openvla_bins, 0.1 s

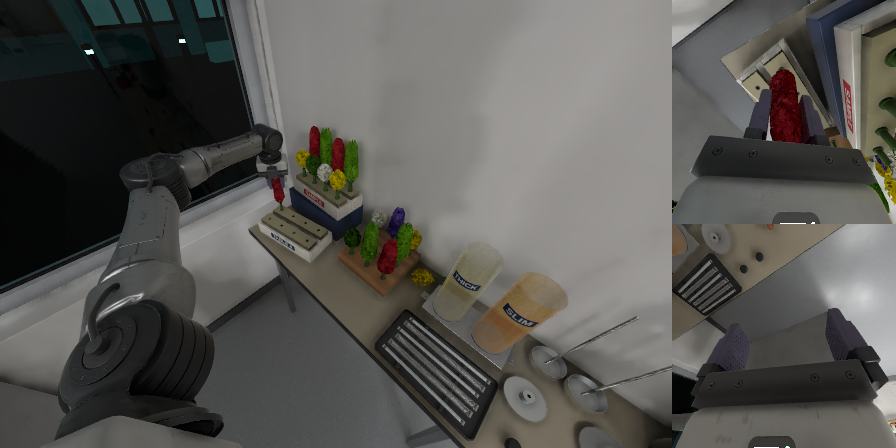R 439 285 134, 0 71 71, 41 65 -64, 94. L -211 -147 866, -1 64 77, 99 -11 10, 31. Base. Head 66 45. Camera 697, 0 -71 -71

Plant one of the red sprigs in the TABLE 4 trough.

128 128 128 128 128 128 255 128 125 125 127 129 128 127 128 128 128 128 128
